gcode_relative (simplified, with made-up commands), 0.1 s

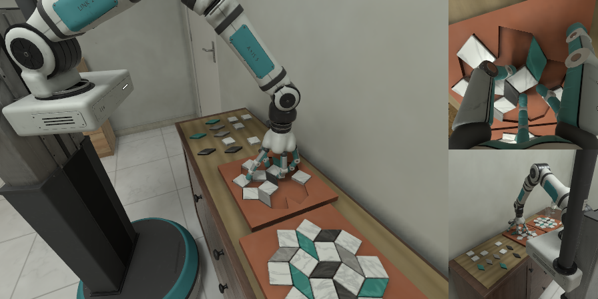R 656 -53 847, -2 -1 -100, 65 -76 0, 52, tips 0 -34 147, 99 -32 139, 20 27 147, -20 27 147, -100 -33 139. Base. Camera 486 -600 1315, 0 82 -57, 100 -4 -6

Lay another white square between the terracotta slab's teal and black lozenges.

G91 G1 X-2.2 Y3.3 Z6.2 A0.0 B0.0 C-0.2 S59.6
M100 (index) 4.4 -1.3 -2.8
M100 (little) -3.0 -0.9 -2.6
